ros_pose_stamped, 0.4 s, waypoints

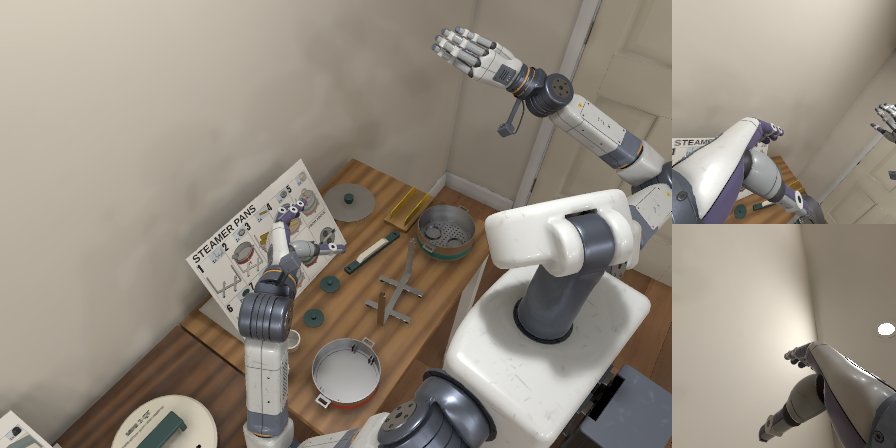R 507 -371 648, 99 -2 17, -6 87 49, 96, tips 15 -12 123, 21 106 124, 4 106 125, -13 107 122, -28 104 102. L 451 60 498, -2 -95 -32, -98 9 -19, 96, tips 15 12 123, 21 -106 124, 4 -106 125, -13 -107 122, -28 -104 102. Base. Camera -30 459 1233, 48 -44 -76, -70 -71 -3
right_pose: {position: {x: 0.5065, y: -0.3711, z: 0.6480}, orientation: {x: 0.175, y: 0.622, z: 0.189, w: 0.740}}
right_gripper: {position: 0.0960}
right_thumb: {thumb_x: 0.0149, thumb_y: -0.0121, thumb_z: 0.1231}
right_index: {index_x: 0.0211, index_y: 0.1057, index_z: 0.1242}
right_middle: {middle_x: 0.0040, middle_y: 0.1064, middle_z: 0.1253}
right_ring: {ring_x: -0.0125, ring_y: 0.1068, ring_z: 0.1216}
right_little: {little_x: -0.0281, little_y: 0.1044, little_z: 0.1022}
left_pose: {position: {x: 0.4506, y: 0.0595, z: 0.4978}, orientation: {x: 0.508, y: -0.636, z: 0.445, w: 0.374}}
left_gripper: {position: 0.0960}
left_thumb: {thumb_x: 0.0150, thumb_y: 0.0120, thumb_z: 0.1231}
left_index: {index_x: 0.0211, index_y: -0.1056, index_z: 0.1242}
left_middle: {middle_x: 0.0040, middle_y: -0.1062, middle_z: 0.1253}
left_ring: {ring_x: -0.0126, ring_y: -0.1069, ring_z: 0.1215}
left_little: {little_x: -0.0281, little_y: -0.1044, little_z: 0.1022}
base: {forward: 0.0000, left: 0.0000, turn_left: 0.000}

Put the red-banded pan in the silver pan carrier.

right_pose: {position: {x: 0.5227, y: -0.4663, z: 0.5638}, orientation: {x: 0.547, y: 0.589, z: 0.382, w: 0.456}}
right_thumb: {thumb_x: 0.0149, thumb_y: -0.0120, thumb_z: 0.1231}
right_index: {index_x: 0.0211, index_y: 0.1056, index_z: 0.1243}
right_middle: {middle_x: 0.0039, middle_y: 0.1063, middle_z: 0.1253}
right_ring: {ring_x: -0.0126, ring_y: 0.1067, ring_z: 0.1216}
left_pose: {position: {x: 0.4507, y: 0.0595, z: 0.4980}, orientation: {x: 0.508, y: -0.636, z: 0.445, w: 0.375}}
base: {forward: -0.0001, left: 0.0009, turn_left: 0.000}
